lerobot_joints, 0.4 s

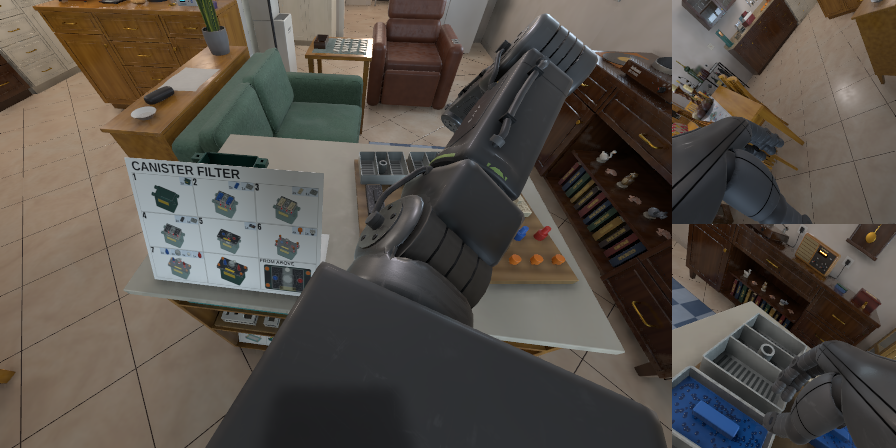R joints 33 113 -100 67 92 -46 124, 11 -818 927, 7 -17 -98, -88 -47 2, 18, tips 12 24 105, 19 55 106, 6 55 105, -9 35 49, -18 34 45. L joints -19 135 38 104 109 -60 44, 514 242 1244, 0 0 -100, -100 0 0, 81, tips 13 10 103, 18 -89 104, 3 -90 105, -11 -90 102, -24 -88 86. Torso joints 739. Base. Head -63 52. Camera 86 -69 1403, 28 -55 -78, -89 -45 0
{"right_j1.pos": 33.0, "right_j2.pos": 112.6, "right_j3.pos": -99.9, "right_j4.pos": 67.3, "right_j5.pos": 92.5, "right_j6.pos": -46.0, "right_j7.pos": 123.7, "right_grip.pos": 23, "right_thumb_x.pos": 12.3, "right_thumb_y.pos": 24.2, "right_thumb_z.pos": 104.5, "right_index_x.pos": 19.4, "right_index_y.pos": 55.2, "right_index_z.pos": 105.5, "right_middle_x.pos": 5.5, "right_middle_y.pos": 55.1, "right_middle_z.pos": 105.3, "right_ring_x.pos": -8.8, "right_ring_y.pos": 35.5, "right_ring_z.pos": 49.0, "right_little_x.pos": -18.5, "right_little_y.pos": 34.2, "right_little_z.pos": 44.8, "left_j1.pos": -19.5, "left_j2.pos": 135.5, "left_j3.pos": 37.7, "left_j4.pos": 104.2, "left_j5.pos": 108.9, "left_j6.pos": -59.6, "left_j7.pos": 43.6, "left_grip.pos": 100, "left_thumb_x.pos": 12.7, "left_thumb_y.pos": 10.3, "left_thumb_z.pos": 103.3, "left_index_x.pos": 17.8, "left_index_y.pos": -89.0, "left_index_z.pos": 104.3, "left_middle_x.pos": 3.3, "left_middle_y.pos": -89.5, "left_middle_z.pos": 105.2, "left_ring_x.pos": -10.6, "left_ring_y.pos": -90.1, "left_ring_z.pos": 102.1, "left_little_x.pos": -23.7, "left_little_y.pos": -87.9, "left_little_z.pos": 85.7, "t1.pos": 739.0, "forward.pos": 0.0, "left.pos": 0.0, "turn_left.pos": 0.0, "pan.pos": -63.1, "tilt.pos": 51.6}

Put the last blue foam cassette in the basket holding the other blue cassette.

{"right_j1.pos": 35.0, "right_j2.pos": 122.3, "right_j3.pos": -111.6, "right_j4.pos": 81.1, "right_j5.pos": 91.3, "right_j6.pos": -38.0, "right_j7.pos": 125.0, "right_grip.pos": 25, "right_thumb_x.pos": 12.5, "right_thumb_y.pos": 23.6, "right_thumb_z.pos": 104.5, "right_index_x.pos": 19.3, "right_index_y.pos": 54.9, "right_index_z.pos": 105.5, "right_middle_x.pos": 5.5, "right_middle_y.pos": 54.7, "right_middle_z.pos": 105.3, "right_ring_x.pos": -7.8, "right_ring_y.pos": 33.4, "right_ring_z.pos": 52.9, "right_little_x.pos": -18.0, "right_little_y.pos": 33.8, "right_little_z.pos": 48.2, "left_j1.pos": -19.6, "left_j2.pos": 135.6, "left_j3.pos": 37.6, "left_j4.pos": 104.3, "left_j5.pos": 108.7, "left_j6.pos": -59.4, "left_j7.pos": 43.7, "left_grip.pos": 100, "left_thumb_x.pos": 12.7, "left_thumb_y.pos": 10.3, "left_thumb_z.pos": 103.3, "left_index_x.pos": 17.8, "left_index_y.pos": -89.0, "left_index_z.pos": 104.3, "left_middle_x.pos": 3.3, "left_middle_y.pos": -89.5, "left_middle_z.pos": 105.2, "left_ring_x.pos": -10.6, "left_ring_y.pos": -90.1, "left_ring_z.pos": 102.1, "left_little_x.pos": -23.7, "left_little_y.pos": -87.9, "left_little_z.pos": 85.7, "t1.pos": 740.1, "forward.pos": 0.0, "left.pos": 0.0, "turn_left.pos": 0.0, "pan.pos": -63.0, "tilt.pos": 51.6}
